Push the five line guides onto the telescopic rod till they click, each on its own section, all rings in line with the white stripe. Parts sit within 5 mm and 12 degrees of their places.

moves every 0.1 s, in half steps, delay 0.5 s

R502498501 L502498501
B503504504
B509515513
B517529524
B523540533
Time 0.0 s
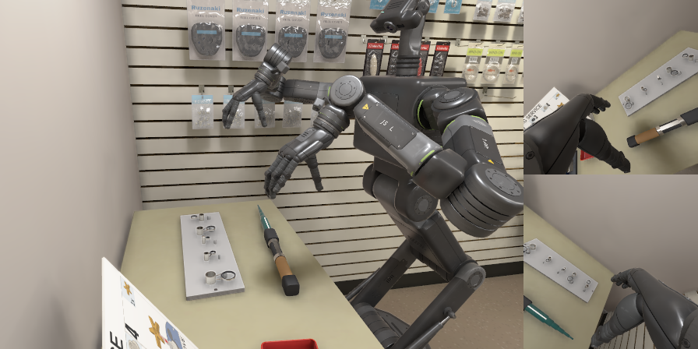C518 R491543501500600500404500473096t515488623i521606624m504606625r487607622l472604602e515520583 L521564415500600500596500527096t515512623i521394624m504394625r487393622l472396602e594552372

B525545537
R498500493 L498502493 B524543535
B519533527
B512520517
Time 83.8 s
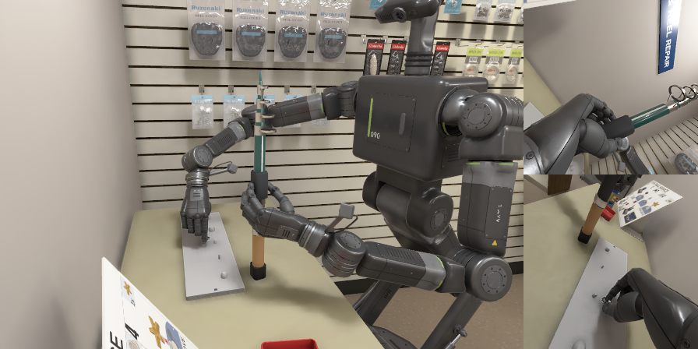C518 R464615452504600500507500400000t515538625i516559626m506543574r490540566l478539560e500545536 L501565416460460582590501544028t515478625i522435626m504435626r488436622l472439609e618603395

R500496500
R500486500 Ll501502500
R501470498
R497446490500504500500e493466501
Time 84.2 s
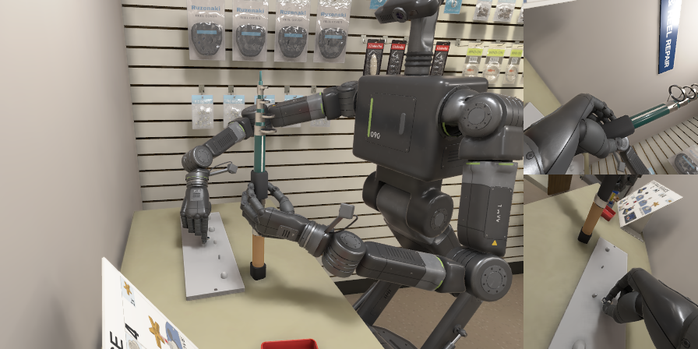C518 R464615452504600500507500400000t515538625i516558626m507544570r490540562l479539556e500545536 L501565416460460582590501544028t515478625i522435626m504435626r488436622l472439609e618603395

R491426479500508500500
R484408465500512500500
R480406455500516500500t501506498l500500499
R477398450500520500500i501494498
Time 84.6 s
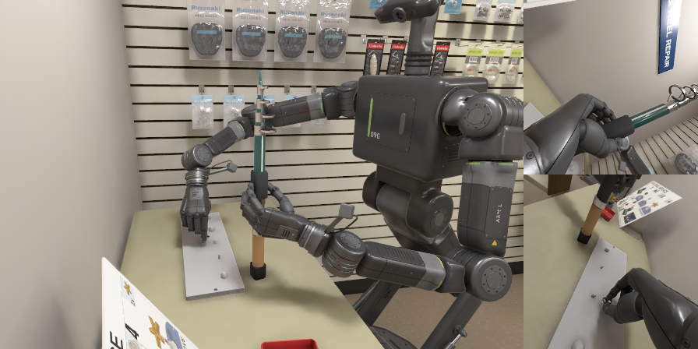C518 R464613452504600500507500400000t515538624i516558626m507543568r490541561l479540556e500545536 L501565416460460582590501544028t515478625i522435626m504435626r488436622l472440609e618603395

R480398449500520500500t501507498e491444464
R482396449499522502500r499501499e492440462
R486396451499522502500e494442461
R491396453499524502500e498440462
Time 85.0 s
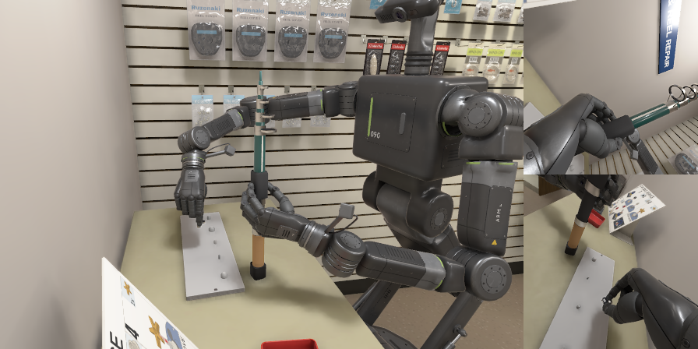C518 R461597447504600500501500400000t515538624i516558626m507543568r490541561l479540556e498537535 L501565416460460582590501544028t515478625i522436626m504435626r488436622l472440609e618603396

R496394453499524502500
R501392455497524501500
R505394457498526499500
R510394459499528502500e513432462
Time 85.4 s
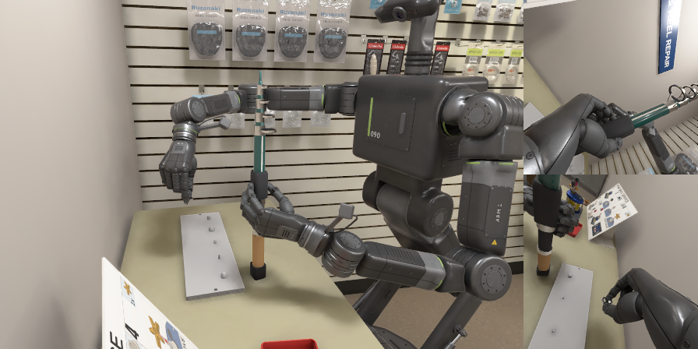C518 R456576436504600499485499401000t515538624i516558626m507543568r490541560l479540555e496526528 L501565416460460582590501544028t516478625i522436626m504435626r488436622l472440609e618603396

R518394462499528502500e517430464
R527392466499530502500e523428470
R536394469498532499500e527428472
R545398475499534502500
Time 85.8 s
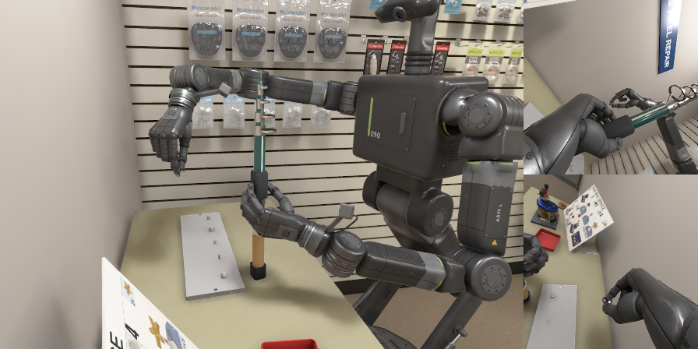C518 R455551425503600497465498406000t515539624i516558626m507543568r490542560l478540555e497511518 L501565416460460582590501544028t516478625i522436626m504435626r488436622l472440609e618603396

R553402481499534502500
R564406485497534501500
R573412491498534499500
R583420497500534500500e549430492
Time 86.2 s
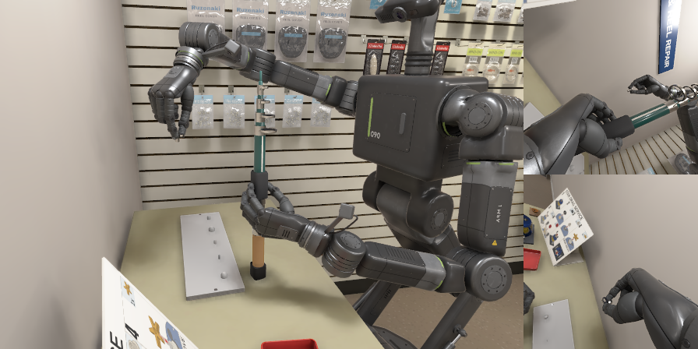C518 R459532418502600496448497414000t515539624i516558626m507543568r490542560l478540555e500499512 L501565416460460582590501544028t516478625i522436626m504435626r488436622l472440609e618603396

R589428504500532500500e552430495
R596436509500532500500e552438500
R598446514498530499500e551444502
R586466516498526499500
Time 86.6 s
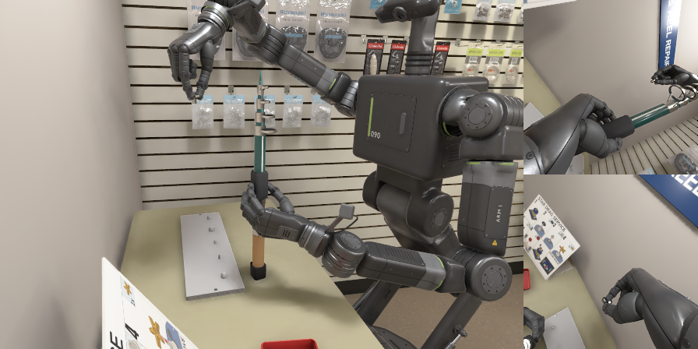C518 R471512414500600495429496430000t515539624i516558626m507543568r490542560l478540555e507485508 L501565416460460582590501544028t516478625i522436626m504435626r488436622l472440609e618603396

R567482515500520500500t502506498m500501499
R539498510500512500500
R516508504
R501508503
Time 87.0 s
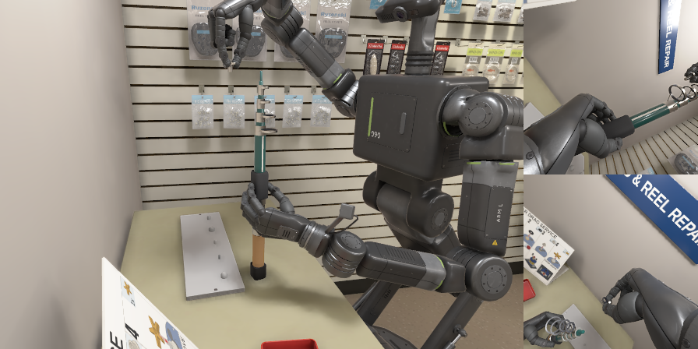C518 R490497414498600494414495449000t515539624i516558626m507543568r490542560l478540555e517470507 L502565416460460582590501544028t516478625i522436626m504435626r488436622l472440609e618603396

R499502502501500498500
hold
Lt499478494i498514496m501504499l499502500
hold
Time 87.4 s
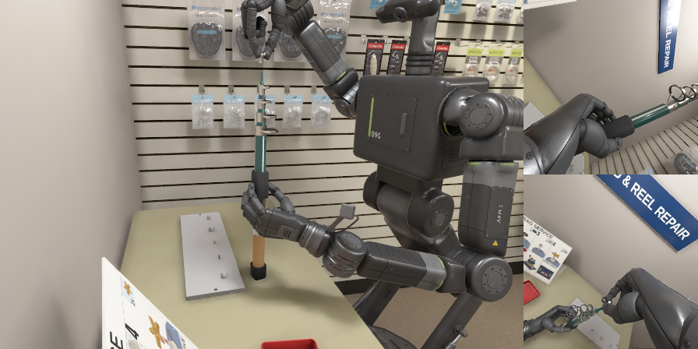C518 R502494417497600494408494460000t516538624i516558626m507544567r490542560l478540555e524463508 L502565416460460582590501544028t516478625i522436626m504435626r488436622l472440609e618603396

hold
hold
Lt499478494l500501499
R498500504
hold
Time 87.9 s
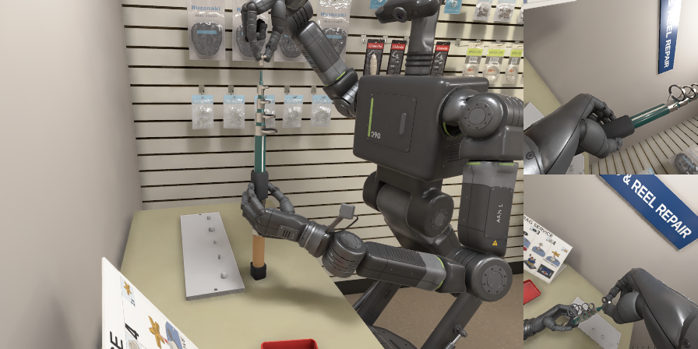C518 R502495417497600494408495460000t516538624i516558626m507544567r490542560l478540555e524464508 L502565416460460582590501544028t515478625i521436626m505435626r488436622l472440609e618603395

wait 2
R499500502500498500500
R499504502500494500500
R500508504502492501500t500506499i501493498 Ll501502500
R500508504502494501500
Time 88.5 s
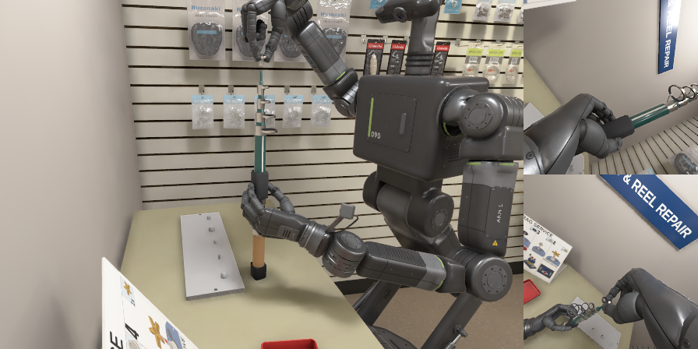C518 R502495417497600494408495460000t516538624i516558626m507544567r490542560l478540555e524464508 L502565416460460582590501544028t515478625i520436626m505435626r488436622l471440609e618603395

R499508502500496500500
R500508500
R500508500
R501508503
R501508503
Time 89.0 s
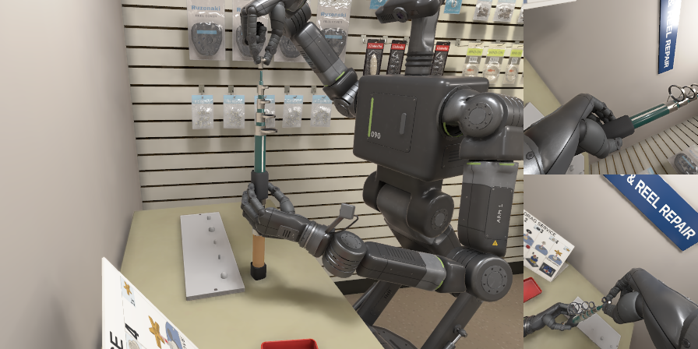C518 R502497418497600495410496457000t516538625i516557626m507544567r490542560l478540555e523464509 L502565416460460582590501544028t515478625i520436626m505435626r488436622l472440609e618603396

R499508502
R500510500
R500510500
R499506502
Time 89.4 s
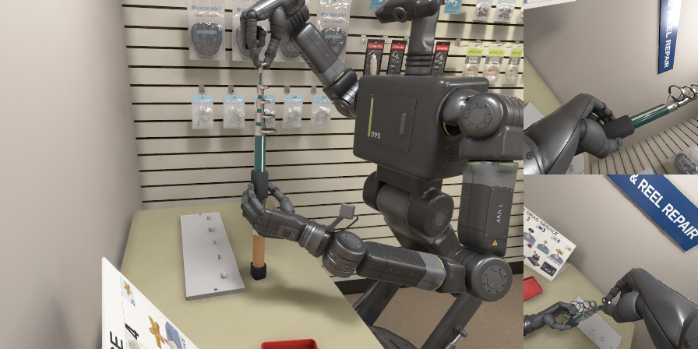C518 R502499417498600495411496455000t516538625i516557626m507544567r490542560l478540555e522465510 L502565416460460582590501544028t515478625i520435626m505435626r488436622l472440609e618603396

hold
hold
hold
hold
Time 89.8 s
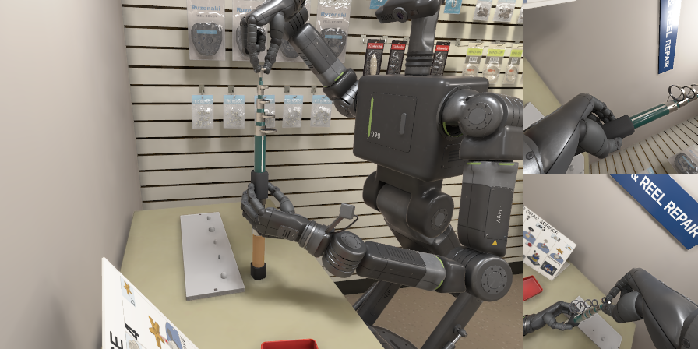C518 R502501417498600495411496455000t516538625i516557626m507544567r490542560l478540555e521466510 L502565416460460582590501544028t515478625i520435626m505435626r488436622l472440609e618603396

hold
R502500501500506500500
R502502501500512500500t500505499i500495499
R500502500500510500500t500502500i500498500
R500502500t500499500i500501500
R499502502500502500500t500499500
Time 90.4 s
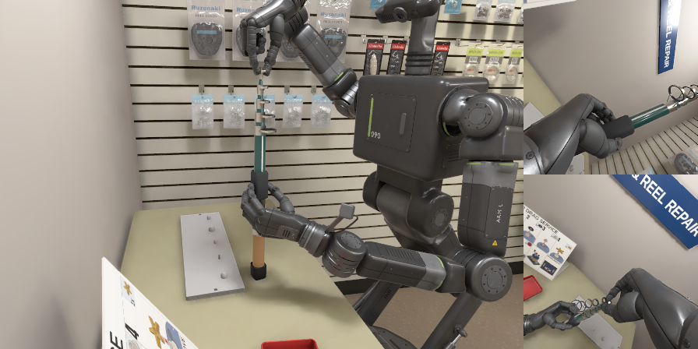C518 R502502418498600495411496455000t516538625i516557626m507544567r490542560l478540555e521466510 L502565416460460582590501544028t515478625i520435626m505435626r488436622l472440609e618603396

Rt500498499i500502499
Rt500497500i500503500
Rt500492500i499506500m500500501r500500501l500500501
Rt500492500i499507500m500499503r500499503l500500502
